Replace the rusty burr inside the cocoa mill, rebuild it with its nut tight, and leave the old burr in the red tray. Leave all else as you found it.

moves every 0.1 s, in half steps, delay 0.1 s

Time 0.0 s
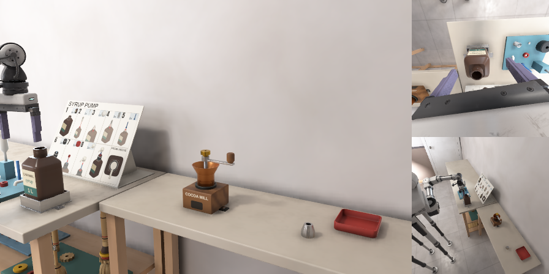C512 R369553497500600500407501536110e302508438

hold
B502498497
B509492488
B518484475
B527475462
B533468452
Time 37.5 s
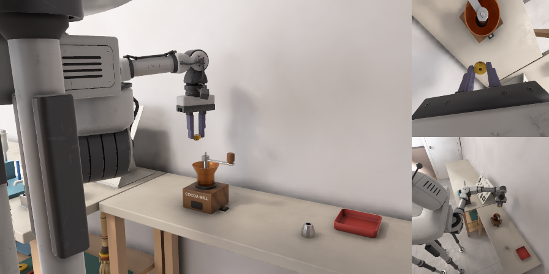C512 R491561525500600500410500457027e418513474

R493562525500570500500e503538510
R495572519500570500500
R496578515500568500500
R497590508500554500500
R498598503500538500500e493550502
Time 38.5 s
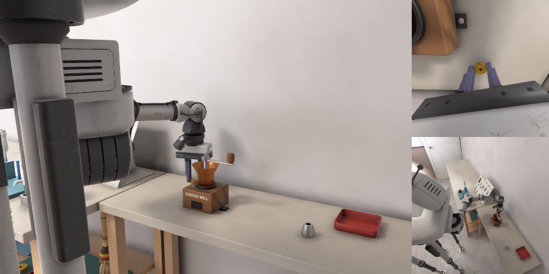C512 R490600531500600499405500530027e418534477

R500504500
hold
hold
R500500500
R500504500
R500508500
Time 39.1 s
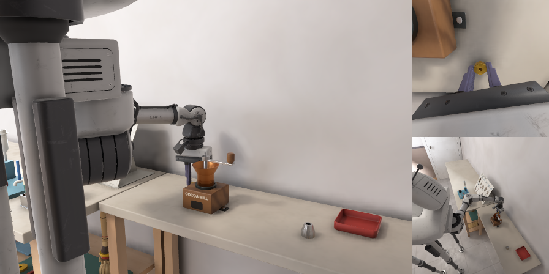C512 R490601531500600499405500530027e418535477

R500510500
R500510500
R500510500
R500510500503500500500
R500500500500500500500
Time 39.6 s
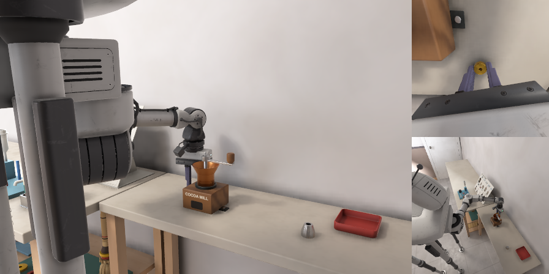C512 R490603531500600500405500530027e417536477

hold
hold
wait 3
R500500500500500500519
hold
hold
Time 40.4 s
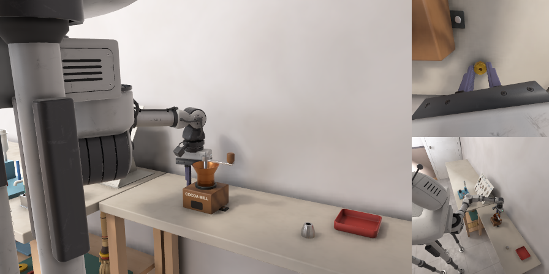C512 R490603531500600499405500530027e418536477

hold
R500498500
R500488500
R500472500
R500442500
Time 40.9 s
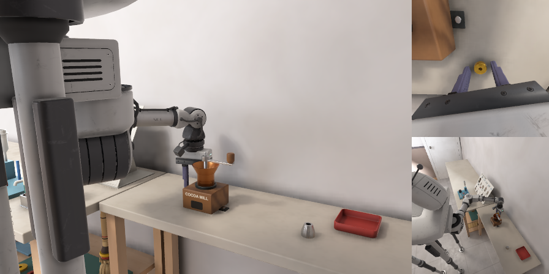C512 R490602531500600499405500530046e417535477

R501416498500504500500e495458496
R501400496500524500500e500448497
R502398494499548502500e502450497
R503408490498566503500e505458496
R505418484498572503500e505462496
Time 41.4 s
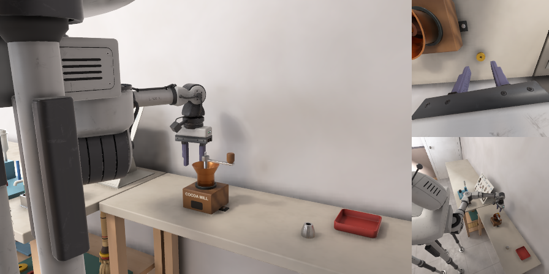C512 R490579530499600499414500551046e418523476

R505434476498574503500e505468496
R509440472498576503500e507470498
R511450463498576503500e502478497
R513456457498576503500e498484496
R513468450498576503500e498472493
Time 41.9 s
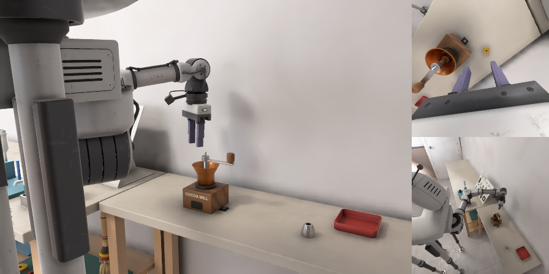C512 R492562522496600499465499594046e418516475

R517478442499574504500e499458489
R519488436501574506500e497470490
R522496431499574504500e495494496
R522510431499568504500e493508500
R519524436500558503500e496514502
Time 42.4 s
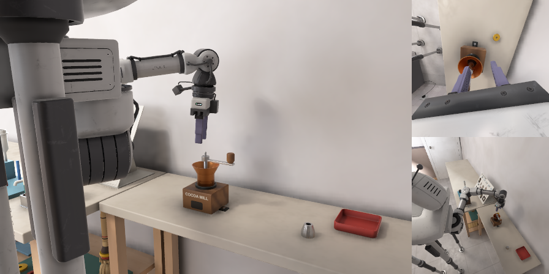C512 R497558506493600503532500595046e417511474

R512540459499536502500e495522504
R505548484500516500500e496526505
R501544498e499522504
R500530500e500514503
R500514500
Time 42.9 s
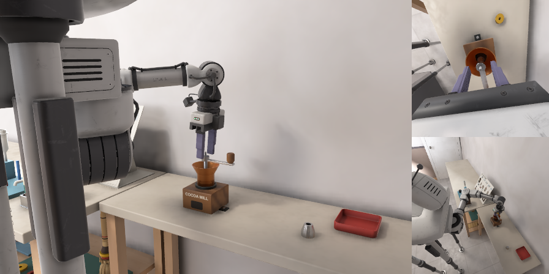C512 R499568499493600505553500585046e416516474

R500506500
hold
R500500500
R500498500500500500460
R500498500500500500460
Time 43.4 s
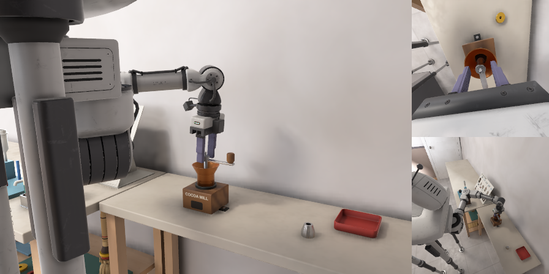C512 R499569499493600505552500585046e416517474

R500500500500500500460
hold
R500500500500500500460
hold
R500498500
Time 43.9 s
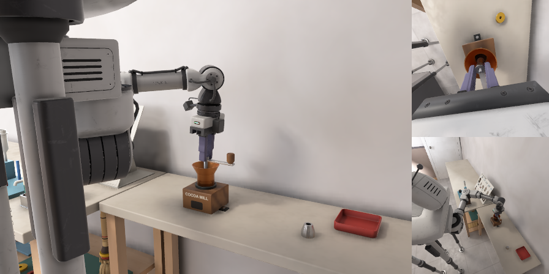C512 R499569499493600505552500585021e416517474

R500488500
R500476500
R500456500
R504440498e508470496
R525444491498500499500e526468502
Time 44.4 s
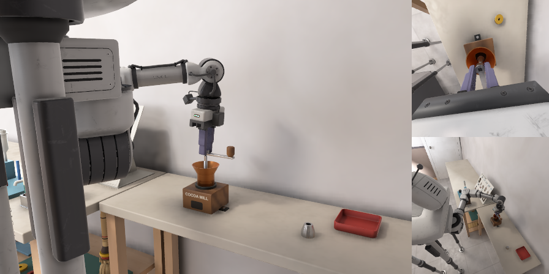C512 R500561499493600505552500585021e417513474

R552462482e546476513
R579482475498500499500e569486522
R595494472498500496500e577492524
R600504468496500495500e583500523
R601512467496500495500e583506521
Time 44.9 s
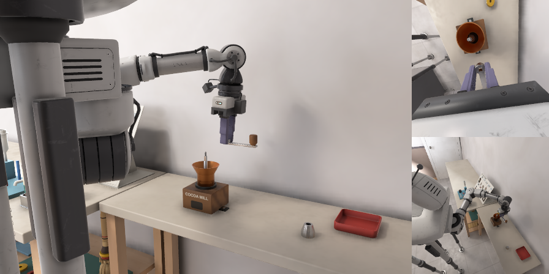C512 R519556493495600503552500585021e434509479

R593534471496500495500e575514517
R578560477499500494500
R556582483499500494500
R537596488498500496500
R522602494498500496500e510552510
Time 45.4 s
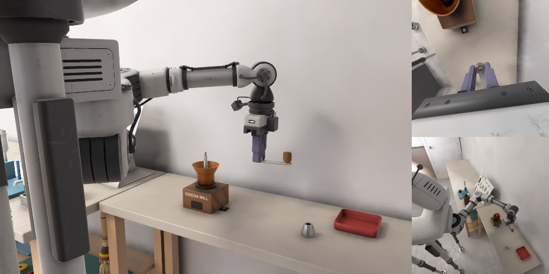C512 R538573487498600501552500585021e448518483

R512604497498500496500e504552508
R504604498e498550506
R500600500e499550504
R499582502e503542502
R500560500e502532501
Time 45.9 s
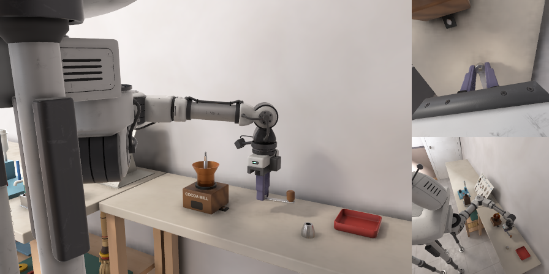C512 R539599487500600500552500585021e449531485

R500540500
R500524500
R500512500
hold
hold
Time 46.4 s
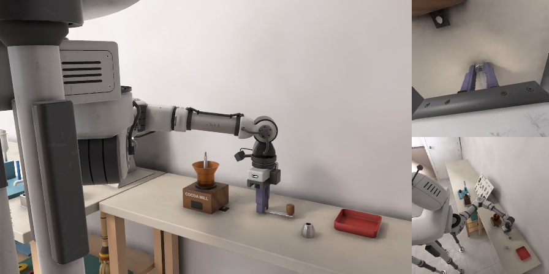C512 R539604487500600501552500585021e450534485

R500504500498500499540
R499500502500500500540
R499498502500500500540
R500498500500500500540
R500498500498500499540
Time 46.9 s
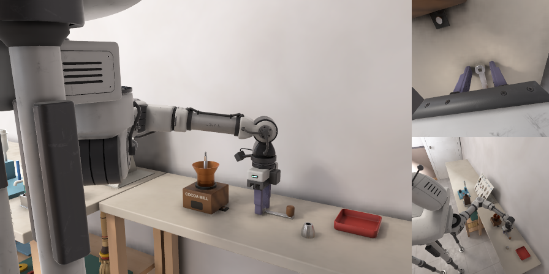C512 R539604487500600500552500585055e449534485

R500496500500500500540
R500486500500500500537
R501468498
R498440499e498466499
R498414499500502500500e497452498
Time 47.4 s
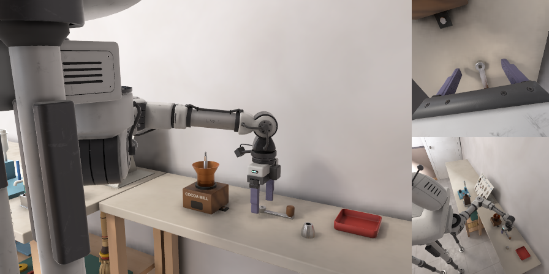C512 R539597487500600500552500585098e449531485

R494396501500510500500e494444495
R488390503500518500500e488448493
R473392509500524500500e475450490
R456398514499530502500e463456489
R434416520499534502500e443468486
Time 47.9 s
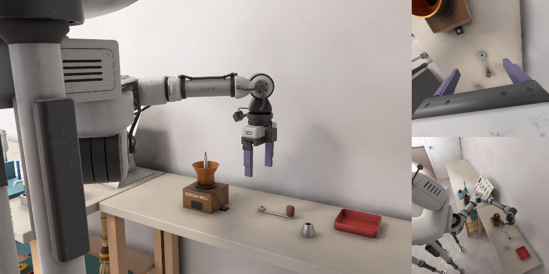C512 R534570489500600500566500575098e444517483

R416436527500536500500e427482484
R400464532500534500500e412498480
R394482532499534502500e411508477
R396498534499530502500e414516474
R406512531500524500500e422520473
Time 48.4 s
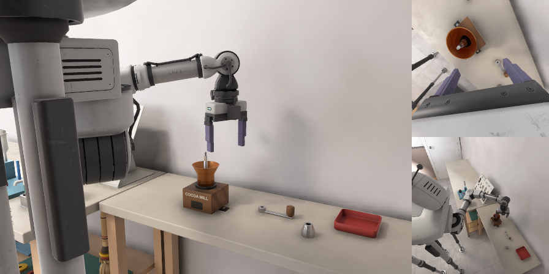C512 R509560496500600500586500551098e422517477

R433534522500514500500e446526481
R466554512500508503500e469530491
R489564504e490530500
R496562502e496530502
R499546502e494524501
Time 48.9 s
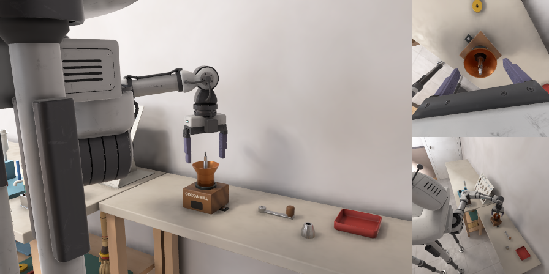C512 R499573499499600500589501545098e414524474

R500528500e497514500
R501514498
hold
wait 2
R500500500500500500477
hold
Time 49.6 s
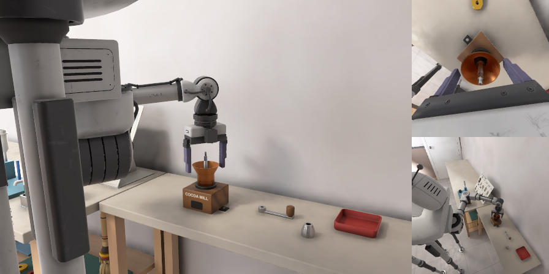C512 R499577499499600500589501545098e413526474

hold
hold
hold
hold
R500492500501500498495
R500478500
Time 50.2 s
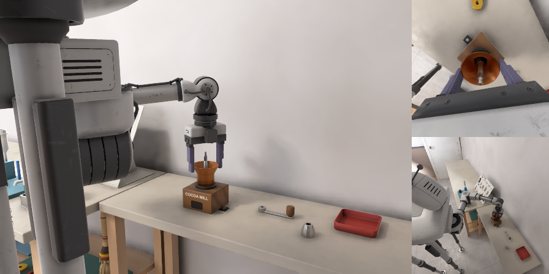C512 R499577499499600500589501545078e413526474

R500452500
R500422500e508462499
R500398500e509440495
R500388500500502500500e509410485
R488388503500508500500e503418480
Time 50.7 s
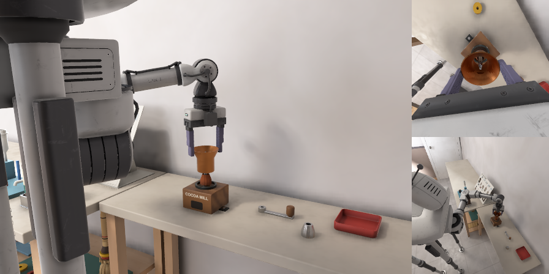C512 R499559499500600501589500545078e414514473

R469396511500516500500e490444477
R440422522498522499500e473476476
R414456533499526502500e451482465
R398484538499530502500e439486455
R391496540500534500500e439502458
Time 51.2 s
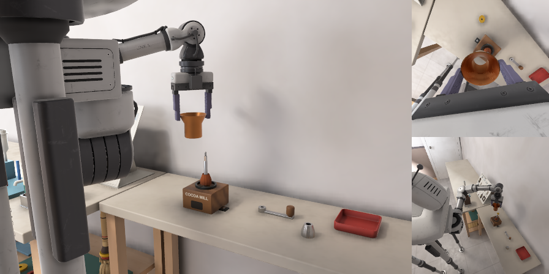C512 R485539504500600500596500528078e406505465

R401516537500534500500e442510461
R414548533500534500500e450514464
R436578524502532501500e458532476
R458598516502530501500e466554489
R478608509500526500500e477558497
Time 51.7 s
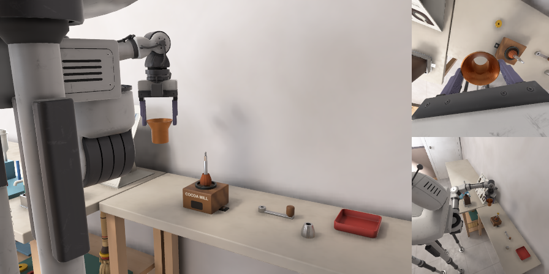C512 R463551512500600500600500499078e393512457

R489614504500522500500e484558501
R496614502500514500500e489562504
R499612502500506500500e492558504
R500600500e494548501
R500580500
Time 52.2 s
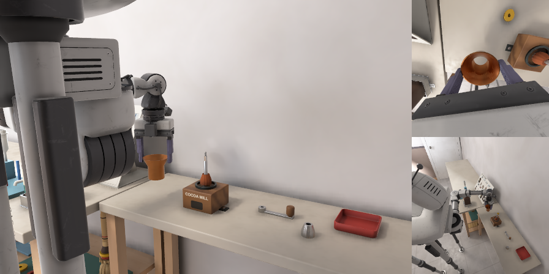C512 R461581513500600500599500485078e390527457

R500556500
R500534500
R500520500
R500506500
hold
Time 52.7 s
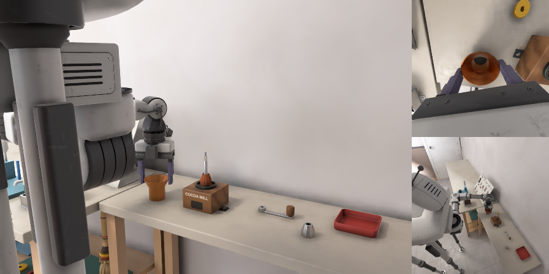C512 R461592513500600500599500485078e390532457

hold
R500500500
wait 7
R500500500500500500519
hold
R500502500
hold
hold
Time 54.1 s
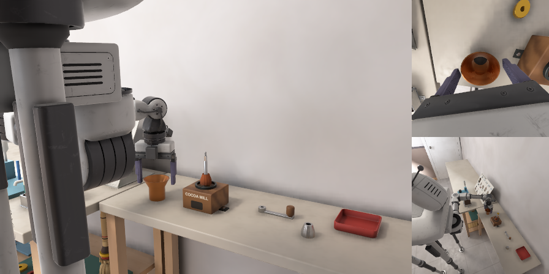C512 R461592513500600500599500485097e390532457

hold
R500498500
R500486500
R500470500
R500446500504504501500
R506424499510508497500e496464492
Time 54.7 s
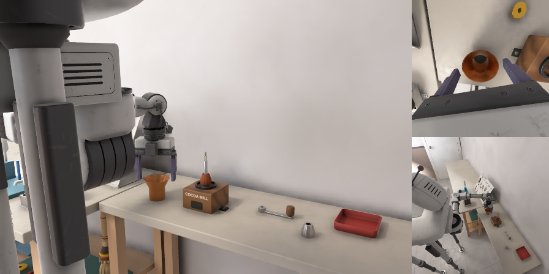C512 R461586513500600501599500484097e390530457

R517408498518514496500e493458487
R529404492522518494500e494456485
R544416486525522494500e497468490
R556430483526522492500e501476496
R570448478527522491500e508484503
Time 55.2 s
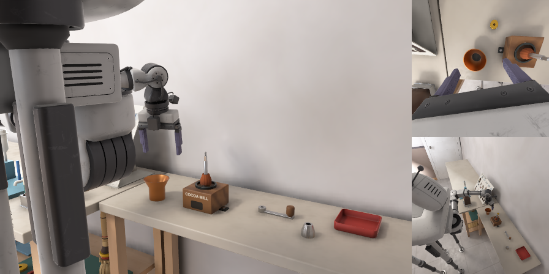C512 R470564511507598521595500468097e389520454

R579464473526522490500e508496509
R589480470524522488500e515502517
R593492468523522487500e519508522
R590502465521520489500e523510525
R577508469516514489500e528508526
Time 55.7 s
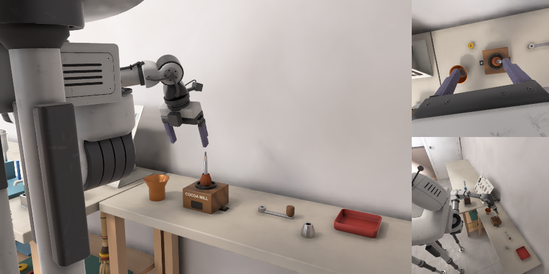C512 R493559503522590539587500451097e393520459

R551516479510510493500e521508519
R527518491506506495500
R510512497
hold
hold
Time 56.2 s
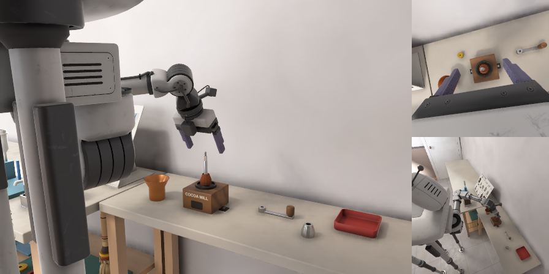C512 R500562500527586542584500447097e396522462

hold
hold
R500502500
R499502502
R499502502
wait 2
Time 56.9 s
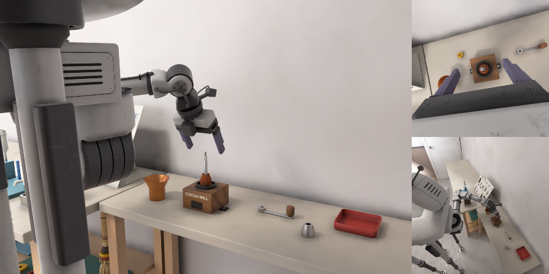C512 R500562500527586542585500447097e396522462

R500502500500500500460e502492501
R500510500500500500460
R498524499500500500460
R498546499
R499558502
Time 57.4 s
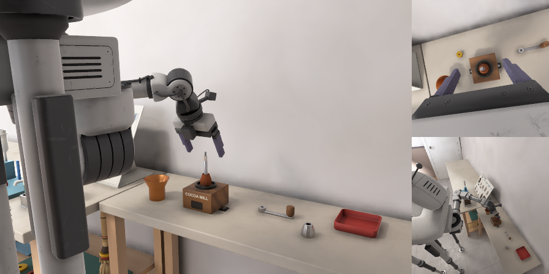C512 R500567500527587542585500447085e395524462

R500568500500500500463
R500568500
R500560500
R500548500
R500532500
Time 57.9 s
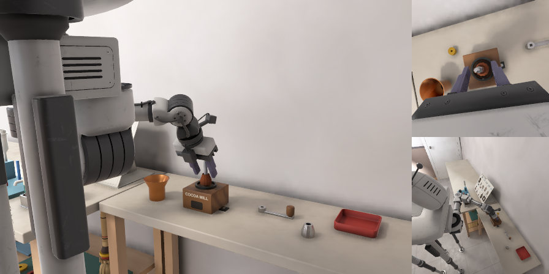C512 R500583500527587542585500447048e395533462

R500520500e499504502
R500510500
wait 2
R500500500500500500460
R500500500500500500460
R500500500500500500460
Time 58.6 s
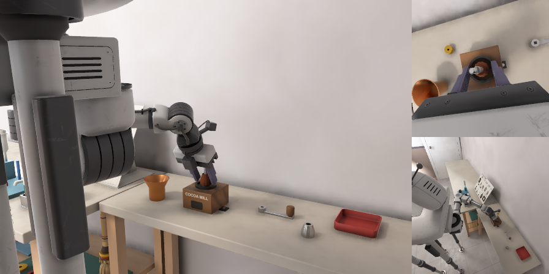C512 R500586500527586542584500446048e395534462

R500500500500500500460
R499502502500500500466
hold
R499498502
R499486502
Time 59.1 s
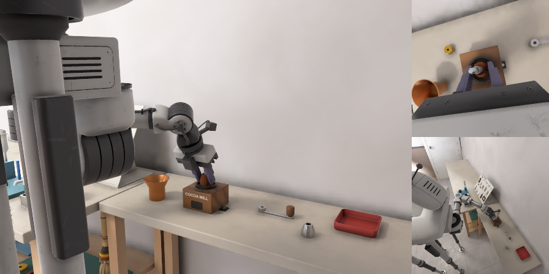C512 R500586500527586542584500446033e395534462

R499468502
R497438500
R499412502
R500396500
R501394498
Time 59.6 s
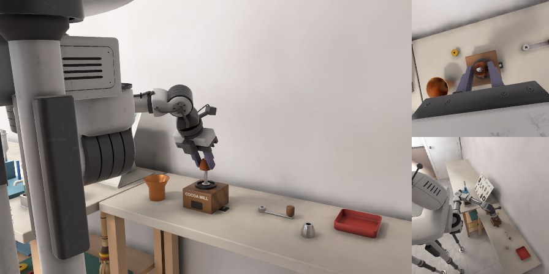C512 R500569500527587542584499446033e395526462

R516414492e520446507
R538440486
R569468475
R592488465
R607496459e603468554
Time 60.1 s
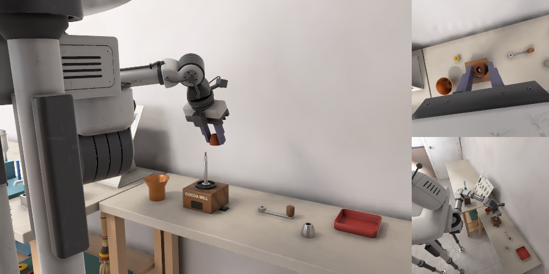C512 R513555496527587542584500447033e407515469

R610498458e610466547
R609500457e615472541
R607500459e616480533
R607498459e620482524
R609498457e619484516
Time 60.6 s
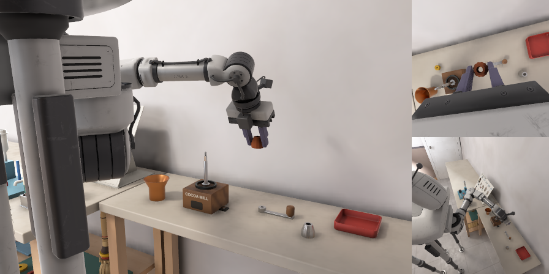C512 R541555485526587542585500447033e438508480

R609498457e620488509
R607498459e617492502
R607500459e616494493
R607504459e614498487
R607512459e610506481
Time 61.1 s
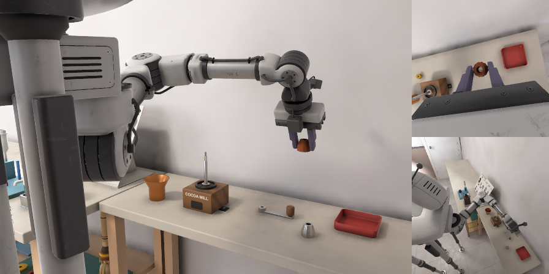C512 R570556474526587542585501447033e469506479

R603522461e605514478
R596542463e597524476
R588558467e587534476
R571580474e571544479
R552596482500500497500e554552486
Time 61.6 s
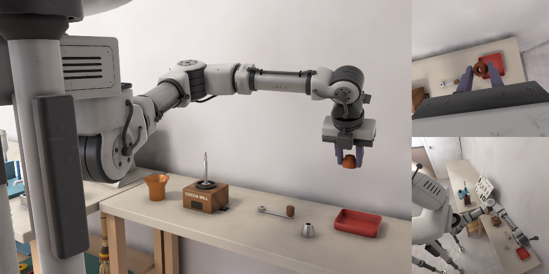C512 R594568465526587542585501447033e494513473

R530604490e535556494
R515598497e517552501
R506574499e509540502
R500546500e504522501
R497520500
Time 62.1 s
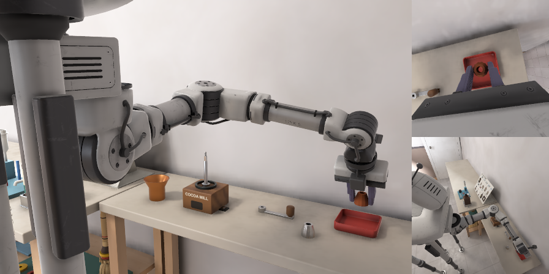C512 R598590464527586542585500447033e500524472

R497506500
hold
R500500500
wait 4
R501500498
hold
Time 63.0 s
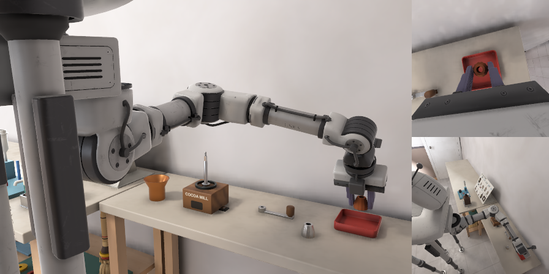C512 R598590464527587542584500446033e500524473

hold
hold
R497512500
R496528499
R494544498
R494550495
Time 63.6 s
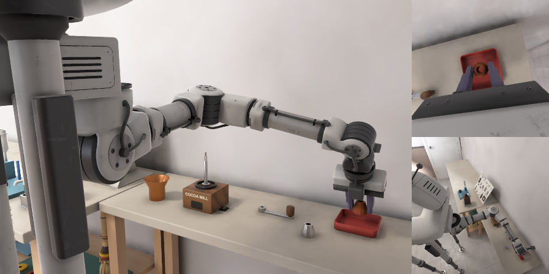C512 R597596464527587542585500447033e500527473

R495542496
R498528499
R500512500
hold
R500502500
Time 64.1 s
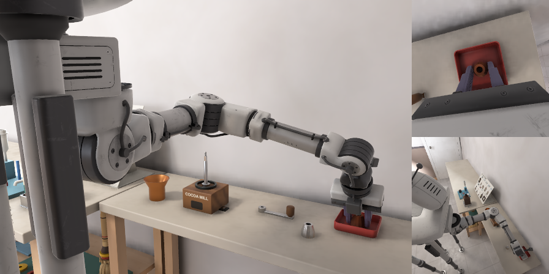C512 R597602463527586542584500446033e500531473

hold
R500502500500500500515
hold
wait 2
R500496500
R500486500
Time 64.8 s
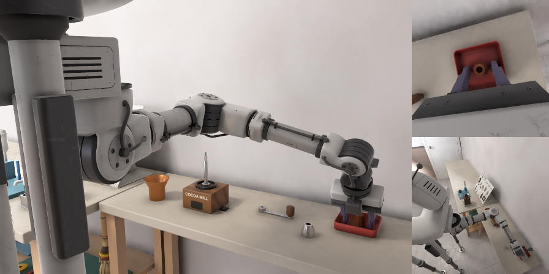C512 R597602463527586542584500446048e500531473

R500474500
R500450500e498466499
R494432498
R473424492
R448434485
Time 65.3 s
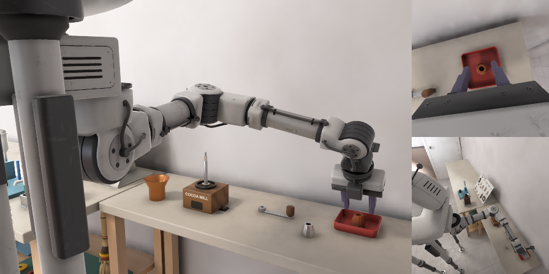C512 R595589462527586542584500446048e497523474

R426458481
R409482478
R403498476e435480523
R403506476
R416522478
